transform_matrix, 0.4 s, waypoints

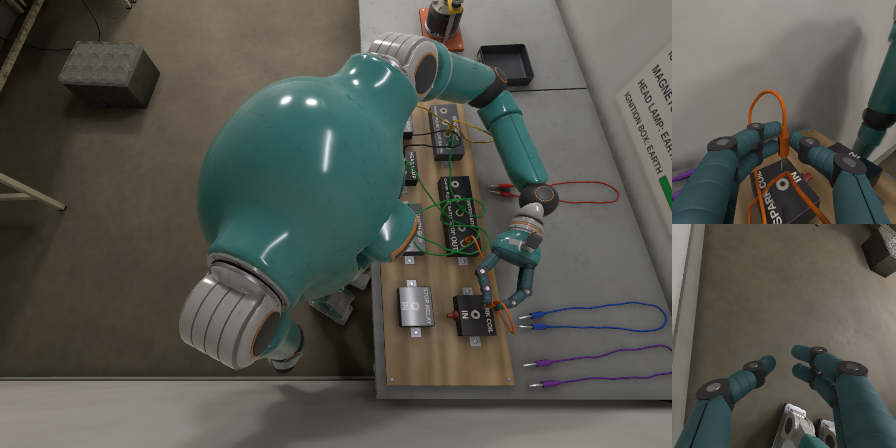R -128 -315 360, -67 7 -74, -38 82 43, 17, tips 0 -18 145, 12 16 146, -12 16 146. L 390 20 920, 1 -99 -10, -100 0 -5, 6, tips 0 12 145, 12 -10 146, -12 -12 146. Base. Camera 193 -199 1580, -22 29 -93, 86 50 -5
right matrix: -0.640 -0.382 -0.667 -0.128 -0.568 0.820 0.075 -0.315 0.518 0.426 -0.742 0.360; gripper: 0.017; thumb: 0.000 -0.018 0.145; index: 0.012 0.016 0.146; middle: -0.012 0.016 0.146
left matrix: -0.051 -0.999 0.009 0.390 -0.103 -0.003 -0.995 0.020 0.993 -0.052 -0.103 0.920; gripper: 0.006; thumb: 0.000 0.012 0.145; index: 0.012 -0.010 0.146; middle: -0.012 -0.012 0.146
base: 0.000 0.000 0.000

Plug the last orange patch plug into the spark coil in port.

right matrix: -0.634 -0.391 -0.667 -0.128 -0.572 0.818 0.065 -0.314 0.520 0.423 -0.742 0.360; thumb: 0.000 -0.017 0.145; index: 0.012 0.016 0.147; middle: -0.012 0.016 0.147
left matrix: -0.052 -0.999 0.011 0.392 -0.108 -0.006 -0.994 0.010 0.993 -0.053 -0.107 0.906; gripper: 0.000; thumb: 0.000 -0.001 0.139; index: 0.012 0.000 0.142; middle: -0.012 -0.002 0.142
